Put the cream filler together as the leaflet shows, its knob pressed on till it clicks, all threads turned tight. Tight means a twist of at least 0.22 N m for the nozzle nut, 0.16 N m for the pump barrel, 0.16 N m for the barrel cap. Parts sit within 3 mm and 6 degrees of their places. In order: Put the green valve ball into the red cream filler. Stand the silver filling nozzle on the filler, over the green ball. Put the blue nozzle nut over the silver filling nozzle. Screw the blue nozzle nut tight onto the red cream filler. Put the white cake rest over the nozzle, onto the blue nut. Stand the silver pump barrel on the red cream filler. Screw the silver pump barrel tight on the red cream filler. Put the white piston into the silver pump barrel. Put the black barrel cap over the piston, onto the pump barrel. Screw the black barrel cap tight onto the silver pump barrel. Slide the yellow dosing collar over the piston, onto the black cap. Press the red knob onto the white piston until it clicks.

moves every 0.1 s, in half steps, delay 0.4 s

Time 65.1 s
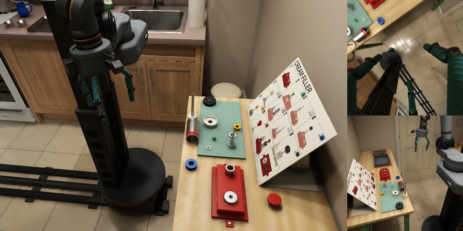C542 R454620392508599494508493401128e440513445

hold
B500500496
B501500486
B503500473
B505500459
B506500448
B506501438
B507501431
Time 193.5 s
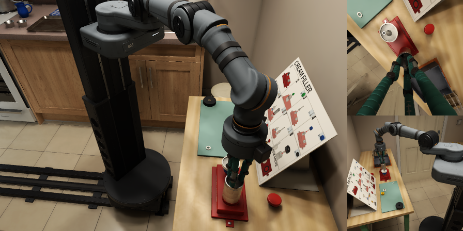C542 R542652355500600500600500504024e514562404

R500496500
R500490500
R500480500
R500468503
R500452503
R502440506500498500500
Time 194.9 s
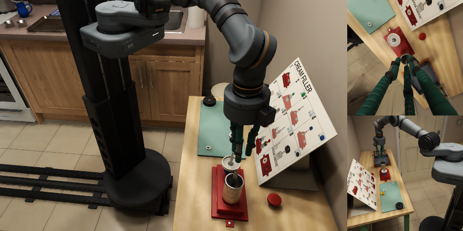C542 R545634365508600495599492507030e513543415

R507534606501494494500
R507536606504492499500
R504536605504486502500
R500536603502478503500
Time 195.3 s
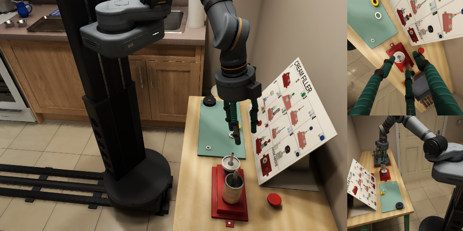C542 R549637386521597489597480512065e512534437

R496536604498468504500
R495536602495458504500
R495536600494448505500
R495534595494440505500
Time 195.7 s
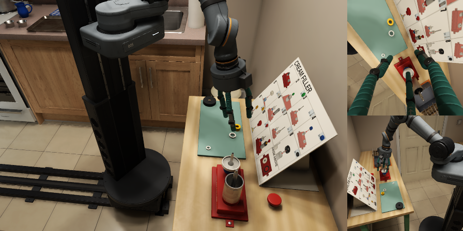C542 R550644409523597492596479520074e512532450

R492532592492436503500
R490532589490432503500
R489532587491432504500
R489532587490432507500e509512540
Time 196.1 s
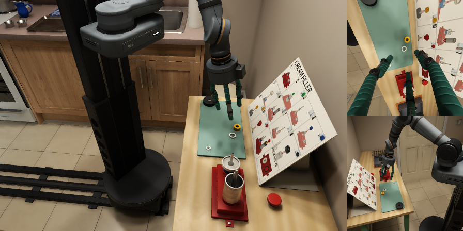C542 R549652431523597496584483552074e512533461

R486532587491434511500e524504537
R484534591492436516500e536502540
R481536590494440519500
R478536590494448519500
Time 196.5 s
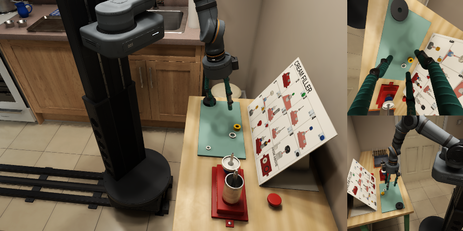C542 R547659450521598500548489587074e510536472

R480536581496460518500
R482536567498470514500
R488532545499482508500
R493526527499492506500
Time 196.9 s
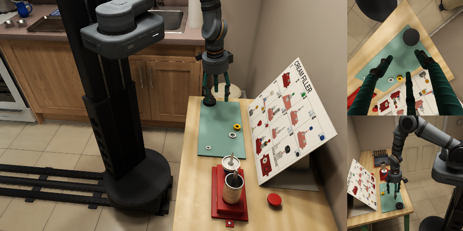C542 R543666470509600502504498600074e517538480

R495516514500496503500
R499510506
hold
hold
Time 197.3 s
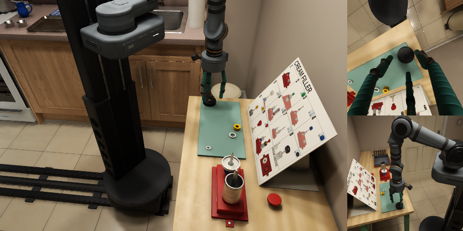C542 R540674482500600500484500599074e529541487

hold
hold
hold
hold
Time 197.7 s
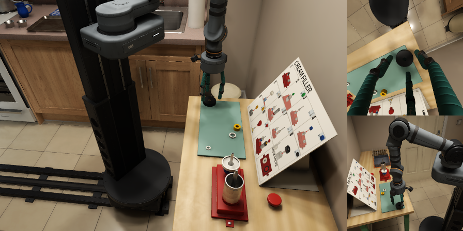C542 R539676484500600500483500599074e533543487

hold
hold
hold
R499510498
R498518497
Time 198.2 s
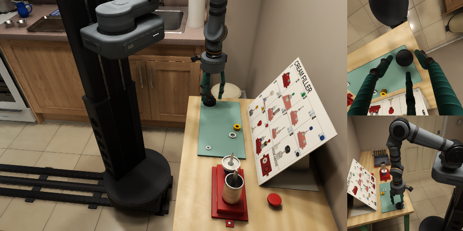C542 R539675484500600500483500599074e533543487

R498526497
R499528498
R500524500
R500518500
R498510501
